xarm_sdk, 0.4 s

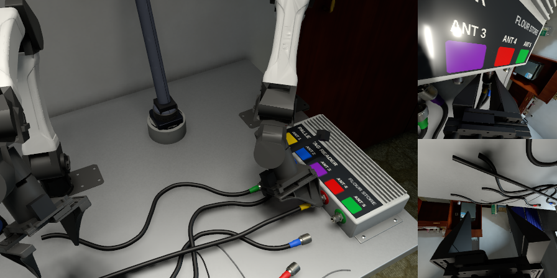R 318 -332 127, 58 22 -79, -46 88 -9, 75. L 380 184 36, 60 13 -79, 80 0 60, 23. Camera 742 -267 747, -63 33 -70, 46 89 0
right.set_servo_cartesian([318.0, -332.4, 127.4, -173.2, 37.4, -148.5])
right.set_gripper_position(850)
left.set_servo_cartesian([380.3, 184.1, 35.6, 142.6, -5.8, 94.3])
left.set_gripper_position(262)

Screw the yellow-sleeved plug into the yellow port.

right.set_servo_cartesian([317.9, -332.4, 127.4, -173.2, 37.4, -148.5])
left.set_servo_cartesian([388.4, 183.6, 30.2, 144.3, -6.2, 94.7])
left.set_gripper_position(267)
